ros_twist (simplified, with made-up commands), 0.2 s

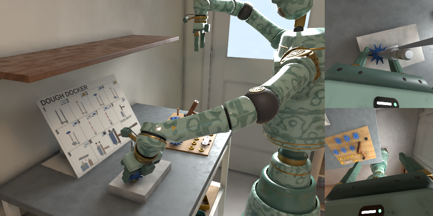R 495 -120 361, 0 0 -100, 0 -100 0, 110. L 519 598 57, 45 -27 -85, -51 -86 0, 55. Base. Camera 179 1216 552, 34 -87 -36, -93 -36 -1

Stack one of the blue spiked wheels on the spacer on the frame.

right_twist: {linear: {x: 0.000, y: 0.000, z: 0.000}, angular: {x: 0.00, y: 0.00, z: 0.00}}
right_gripper: {position: 0.110}
left_twist: {linear: {x: -0.002, y: -0.002, z: -0.010}, angular: {x: 0.00, y: 0.00, z: 0.00}}
left_gripper: {position: 0.065}
cmd_vel: {linear: {x: 0.000, y: 0.000}, angular: {z: 0.00}}
